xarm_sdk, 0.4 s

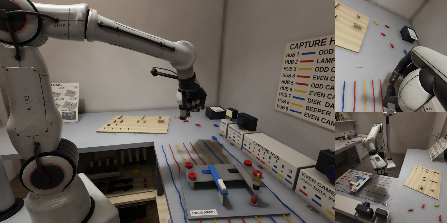R 536 -104 152, -3 0 -100, 95 32 -3, 0, tips 24 51 154, 26 79 157, 9 64 89, -14 61 80, -31 59 72. Base. Camera -17 -500 380, 71 65 -27, 67 -74 0
arm.set_servo_cartesian([536.5, -104.4, 151.7, -178.1, -0.4, 108.4])
arm.set_gripper_position(0)
arm.move_thumb(24.2, 51.4, 154.4)
arm.move_index(26.0, 79.2, 156.6)
arm.move_middle(9.3, 64.0, 89.3)
arm.move_ring(-14.0, 60.5, 79.6)
arm.move_little(-31.0, 59.5, 72.3)
base.move(0.0, 0.0, 0.0)

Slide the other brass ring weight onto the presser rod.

arm.set_servo_cartesian([508.6, -202.7, 152.0, -175.6, 0.1, 108.5])
arm.set_gripper_position(2)
arm.move_thumb(25.7, 57.0, 152.1)
arm.move_index(27.2, 72.6, 153.3)
arm.move_middle(9.3, 63.4, 89.7)
arm.move_ring(-14.2, 60.9, 79.1)
arm.move_little(-30.1, 59.0, 72.9)
base.move(-0.1, 0.1, 0.0)
